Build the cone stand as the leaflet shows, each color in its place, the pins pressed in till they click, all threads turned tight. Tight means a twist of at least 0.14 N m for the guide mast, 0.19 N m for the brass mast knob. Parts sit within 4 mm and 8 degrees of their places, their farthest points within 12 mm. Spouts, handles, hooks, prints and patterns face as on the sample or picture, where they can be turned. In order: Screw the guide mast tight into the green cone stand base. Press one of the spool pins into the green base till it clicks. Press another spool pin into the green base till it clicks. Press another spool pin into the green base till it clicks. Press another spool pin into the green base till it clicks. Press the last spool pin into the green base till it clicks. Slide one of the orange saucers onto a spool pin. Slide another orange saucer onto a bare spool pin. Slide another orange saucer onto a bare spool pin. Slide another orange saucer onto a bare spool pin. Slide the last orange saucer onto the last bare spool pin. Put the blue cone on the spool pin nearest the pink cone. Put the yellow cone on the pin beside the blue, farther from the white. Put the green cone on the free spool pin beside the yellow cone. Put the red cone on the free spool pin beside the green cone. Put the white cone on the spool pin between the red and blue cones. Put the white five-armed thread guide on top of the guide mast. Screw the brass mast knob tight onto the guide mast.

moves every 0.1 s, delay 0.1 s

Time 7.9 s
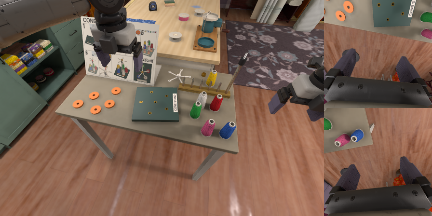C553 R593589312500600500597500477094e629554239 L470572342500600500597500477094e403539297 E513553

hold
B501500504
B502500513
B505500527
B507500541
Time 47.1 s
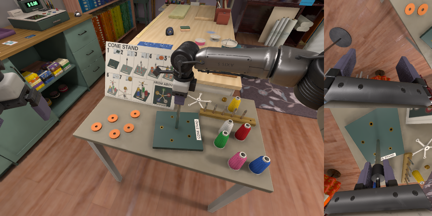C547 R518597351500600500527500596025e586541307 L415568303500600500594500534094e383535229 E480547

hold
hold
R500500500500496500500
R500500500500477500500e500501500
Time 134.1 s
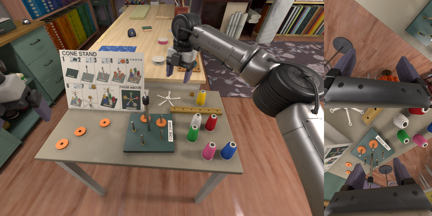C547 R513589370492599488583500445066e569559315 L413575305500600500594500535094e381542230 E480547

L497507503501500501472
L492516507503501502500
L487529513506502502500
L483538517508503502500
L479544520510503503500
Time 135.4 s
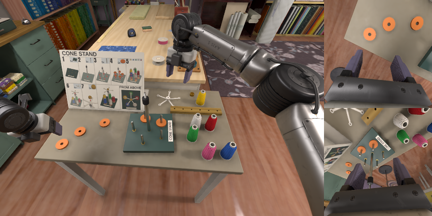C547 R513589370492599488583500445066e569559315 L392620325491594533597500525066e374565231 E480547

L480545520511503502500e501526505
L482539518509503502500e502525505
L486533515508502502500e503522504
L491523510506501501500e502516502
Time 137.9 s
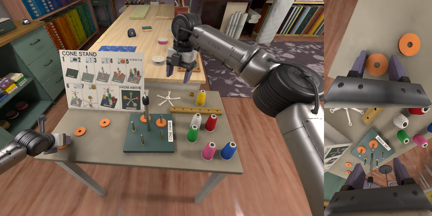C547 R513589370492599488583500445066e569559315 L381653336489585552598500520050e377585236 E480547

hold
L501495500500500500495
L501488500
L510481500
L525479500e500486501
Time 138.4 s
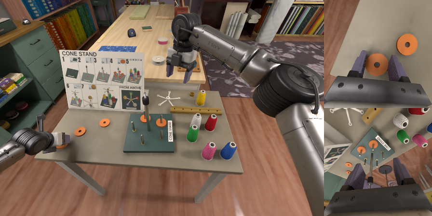C547 R513589370492599488583500445066e569559315 L381650336489585552598500520050e377584236 E480547

L540481500e503485505
L549484500e507487511
L552487499e509489513
L554488499
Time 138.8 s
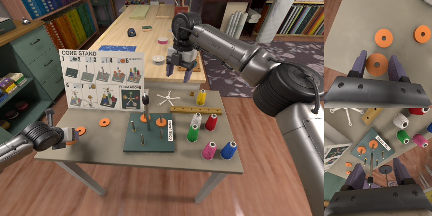C547 R513584367492599488584500446066e570554312 L398638332489585552598500521050e379574233 E480547

L553488500
L554489499
L553488499e518492520
L553489500e521491522
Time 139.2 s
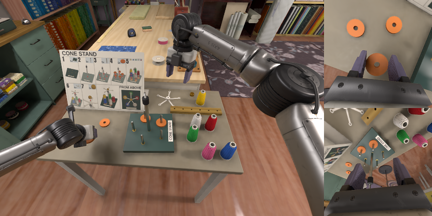C547 R513589370492599488583500445066e569559315 L420638335489585552598500520050e383576244 E480547

L553489500e522492521
L553490499e523496521
L553489498e525496521
L554487500e530493523
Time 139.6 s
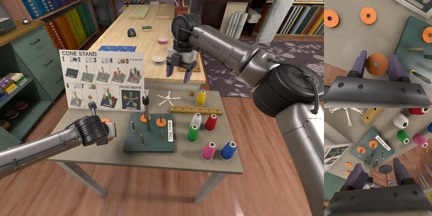C547 R513589370492599488583500445066e569559315 L442633335489585552598500520050e392573253 E480547

L553491500e530494521
L552490499e531495520
L547490500e529495517
L540494500e528496515
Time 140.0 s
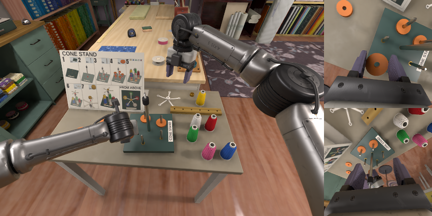C547 R513589370492599488583500445066e569559315 L464629335489585552598500520050e404571262 E480547

L530497499
L520500500
L511501500
hold
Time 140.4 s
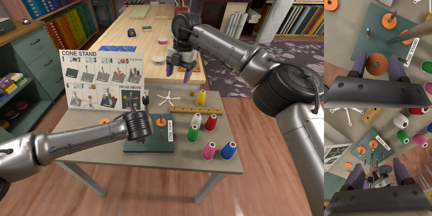C547 R514585367492599488584500446066e570555312 L476624332489585552598500521050e415566263 E480547

L501501500
hold
hold
L499505500
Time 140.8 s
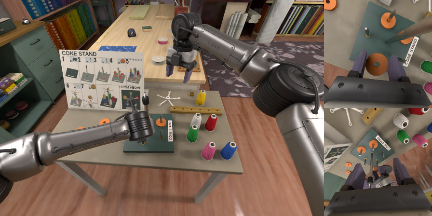C547 R514585367492599488584500446066e570555312 L476624332489585552598500521050e416566263 E480547

L499511500501500500500
L499515500
L500517500
L500523500
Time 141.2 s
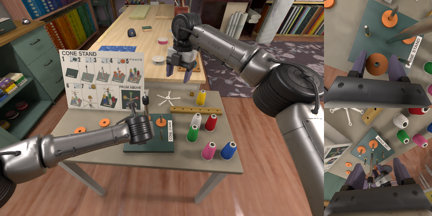C547 R514585367492599488584500445066e570555312 L476628332489584552598500521050e416568264 E480547

L500529499
L500529499e504515502
L500526500
L501519500
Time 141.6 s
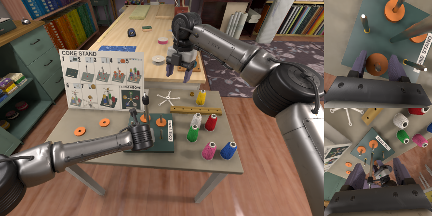C547 R514585367492599488584500445066e570555312 L476639332489584552598500521050e417575264 E480547

L500512500
L501505500
L500502499
hold
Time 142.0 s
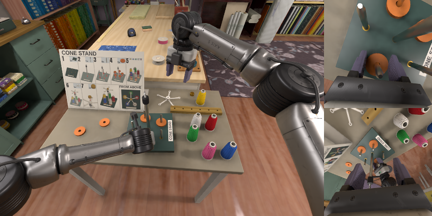C547 R513584367492599488584500446066e570554312 L476643332489584552598500521050e418578264 E480547

hold
L501501499500500500516
hold
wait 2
L501501500
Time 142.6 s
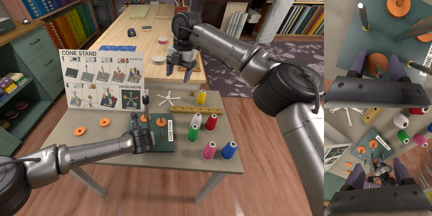C547 R513584367492599488584500446066e570554312 L476643332488584552598500521057e418578264 E480547

hold
L502496500
L501489500
L496478504
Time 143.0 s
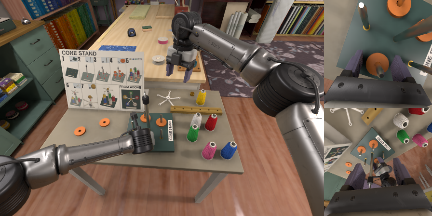C547 R514584367492599488584500445066e570554312 L476643332489585552598500521066e417578264 E480547

L487469510500500500500e492480497
L478466516e488477494
L469469522
L461478522
